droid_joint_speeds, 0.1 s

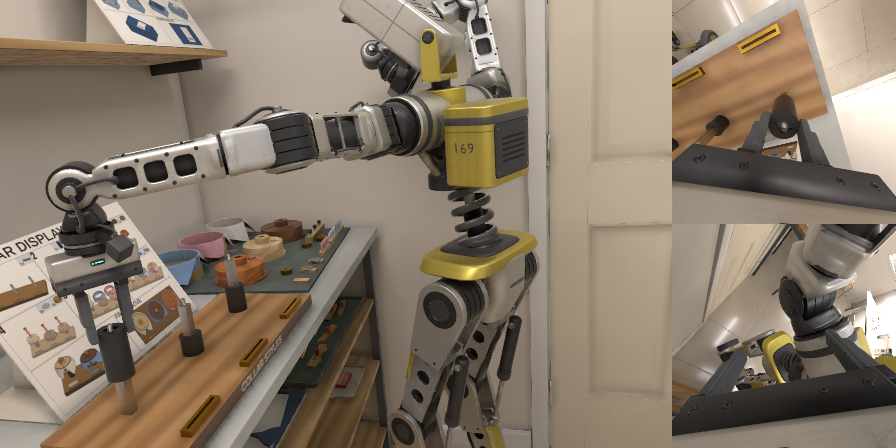R joints 163 20 -139 117 -4 108 144, 176 -161 393, -72 -24 -64, -69 19 70, 110. L joints 74 111 -85 50 102 -86 -68, 91 767 165, 1 0 -100, 13 99 0, 38. Torso joints 452. Base. Camera -650 991 467, 71 -65 -26, -69 -71 -11

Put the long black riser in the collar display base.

[0.00, 0.00, 0.00, 0.00, 0.00, 0.00, 0.00, 0.00, 0.24, -0.11, -0.76, -0.05, 0.30, 0.46, -0.06, 0.74, 0.000, 0.000, 0.000, 0.00]
